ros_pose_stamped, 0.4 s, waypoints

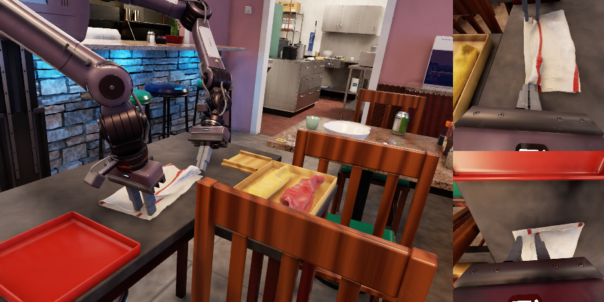R 509 -54 17, -3 31 -95, -100 -9 0, 25. L 483 194 26, 19 -63 -75, -98 -8 -18, 2. Base. Camera 964 -519 379, -46 82 -33, 85 51 8
right_pose: {position: {x: 0.5095, y: -0.0542, z: 0.0169}, orientation: {x: -0.730, y: 0.666, z: 0.117, w: 0.104}}
right_gripper: {position: 0.0253}
left_pose: {position: {x: 0.4834, y: 0.1941, z: 0.0256}, orientation: {x: 0.666, y: -0.658, z: 0.308, w: 0.168}}
left_gripper: {position: 0.0018}
base: {forward: 0.0000, left: 0.0000, turn_left: 0.000}

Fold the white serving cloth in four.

right_pose: {position: {x: 0.5097, y: -0.0541, z: 0.0162}, orientation: {x: -0.729, y: 0.666, z: 0.117, w: 0.105}}
right_gripper: {position: 0.0252}
left_pose: {position: {x: 0.4986, y: 0.1970, z: 0.0253}, orientation: {x: 0.653, y: -0.661, z: 0.350, w: 0.115}}
left_gripper: {position: 0.0028}
